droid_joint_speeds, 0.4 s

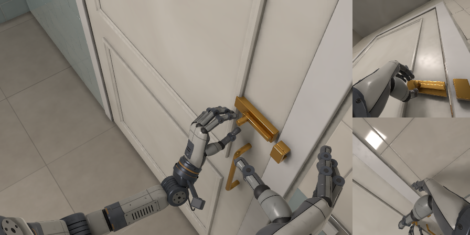R joints 97 41 -54 124 -135 76 -39, 467 -13 1608, 50 85 -15, 86 -50 4, 96, tips 15 -12 123, 21 106 124, 4 106 125, -13 107 122, -28 104 102. L joints 19 10 -14 72 42 45 2, 609 203 1296, 99 -12 11, 4 -51 -86, 29, tips 15 -24 124, 21 -68 126, 4 -69 125, -13 -69 122, -28 -71 109. Torso joints 846. Camera 200 -129 2095, 32 45 -84, 81 -58 0

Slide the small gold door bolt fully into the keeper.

[0.00, 0.00, 0.00, 0.00, 0.00, 0.00, 0.00, 0.00, 0.000, 0.000, 0.000, 0.000, 0.000, 0.000, 0.000, 0.000, 0.000, 0.000, 0.000, 0.000, 0.000, 0.000, 0.000, 0.12, -0.03, -0.02, -0.16, -0.02, 0.03, 0.03, 0.89, 0.000, -0.008, 0.000, 0.000, 0.011, 0.000, 0.000, 0.013, 0.000, 0.000, 0.012, 0.000, -0.001, 0.012, 0.000, 0.000]
